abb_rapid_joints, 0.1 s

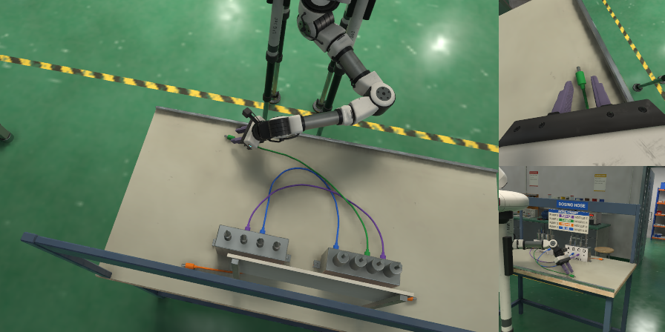R joints -53 81 91 117 71 59 43, 647 -197 895, -11 -68 -73, -99 16 0, 34. Torso joints 623. Base. Camera 1310 -17 2149, -40 -8 -91, -22 98 1
MoveAbsJ [-52.8,80.8,91.4,116.9,71.1,58.5,42.8], vmax, fine, tool0;
g_MoveTo 34.2;
Set_torso [622.9];
Set_base [0.0,0.0,0.0];

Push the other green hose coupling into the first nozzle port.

MoveAbsJ [-52.6,81.1,93.0,118.8,74.2,55.3,38.2], vmax, fine, tool0;
